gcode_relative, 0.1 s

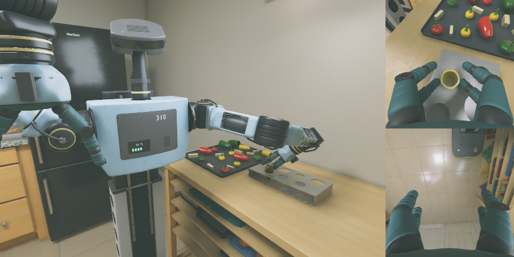R 382 -250 1219, 0 0 -100, 0 100 0, 112, tips 19 -66 131, 19 66 131, -19 66 131, -19 -66 131. L 164 556 943, -68 -25 -69, -36 93 1, 45, tips 19 30 131, 19 -31 131, -19 -27 130, -19 26 129. Base. Camera 717 -216 1330, -82 52 -23, 54 84 -1

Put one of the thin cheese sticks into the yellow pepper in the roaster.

T2 G91 G1 X0.0 Y0.0 Z0.0 A0.0 B0.0 C0.0 S44.7
